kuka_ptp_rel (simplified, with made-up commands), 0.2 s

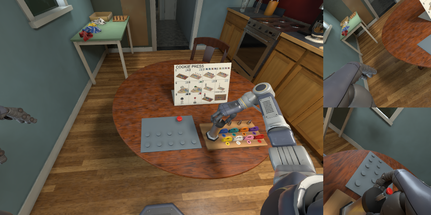R joints 51 60 -48 46 85 -105 -101, 502 -354 911, 0 15 -99, 1 99 15, 48, tips 15 15 124, 24 78 125, 6 79 125, -10 42 56, -22 42 51. L joints 96 77 -40 122 91 -104 19, 322 369 1163, 0 0 -100, -100 0 0, 96, tips 15 12 123, 21 -106 124, 4 -106 125, -13 -107 122, -28 -104 102. Torso joints 611. Base. Camera 112 -6 1472, 68 -6 -73, -8 -100 0

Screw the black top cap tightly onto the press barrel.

R: PTP_REL {A1 -0.05, A2 -0.17, A3 -0.24, A4 0.21, A5 -0.36, A6 0.30, A7 0.10}
R: GRIP(33.2)
